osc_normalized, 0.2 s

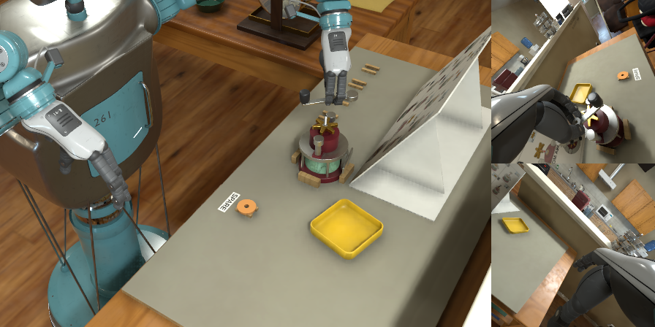R 432 -305 316, 0 0 -100, 100 0 0, 96, tips 15 -12 123, 21 106 124, 4 106 125. L 561 227 187, 0 0 -100, -66 75 0, 11, tips 16 -33 124, 24 -60 125, 6 -59 126. Base. Camera 993 -702 944, -42 60 -68, 83 55 -3

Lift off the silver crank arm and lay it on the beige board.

[0.000, 0.000, 0.000, 0.000, 0.000, 0.000, -1.00, 0.000, 0.000, 0.000, 0.000, 0.000, 0.000, 0.000, 0.000, 0.000, -0.053, 0.289, 0.008, 0.000, -0.003, 0.150, 1.00, 0.000, 0.000, 0.000, 0.000, 0.000, 0.000, 0.000, 0.000, 0.000, 0.000, 0.000, 0.000]
